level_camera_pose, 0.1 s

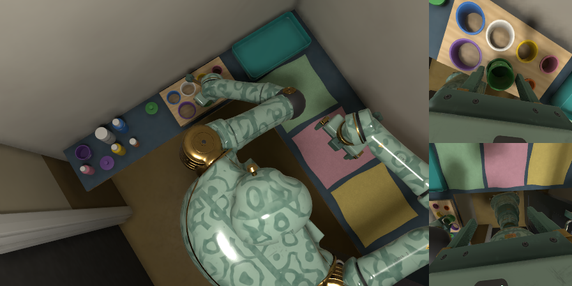R 358 1060 174, 0 100 0, 68 0 -73, 110. L -29 1395 411, -15 98 14, 68 0 74, 68. Base. Camera 1472, 1 99 16, 100 -1 0
R589765293500600500568500427110 L493849353485598514568500574068 B500500500

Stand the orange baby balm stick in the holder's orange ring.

L492841352485598514568500574068
